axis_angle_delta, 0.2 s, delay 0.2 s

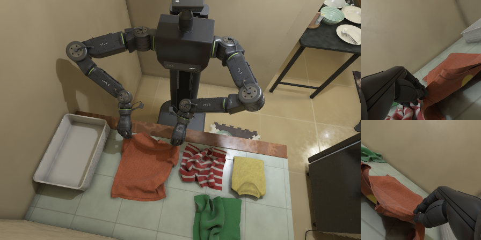R 499 -215 964, 36 15 -92, 93 1 36, 0, tips 12 33 105, 19 43 106, 3 43 105, -10 38 102, -24 40 92. L 503 8 968, 34 -18 -92, -93 9 -36, 0, tips 12 -45 102, 18 -39 104, 2 -43 108, -11 -38 103, -24 -40 92. Base. Camera 857 76 1909, -46 -5 -89, -14 99 2

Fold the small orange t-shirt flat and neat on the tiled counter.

right position: -4.1 0.2 -2.9; rotation: -0.41 0.78 0.48 1.2; thumb: 0.8 4.0 -2.7; index: -0.5 -2.7 -1.5; middle: 0.2 -1.3 -0.7; ring: 0.0 0.1 0.0; little: 0.0 0.0 0.0
left position: -4.3 0.2 -3.2; rotation: 0.62 0.58 -0.53 1.3; thumb: 0.7 -3.3 -2.5; index: -0.3 2.1 -1.3; middle: 0.2 1.7 -1.0; little: 0.0 0.0 0.0
base: 0.0 0.0 0.0
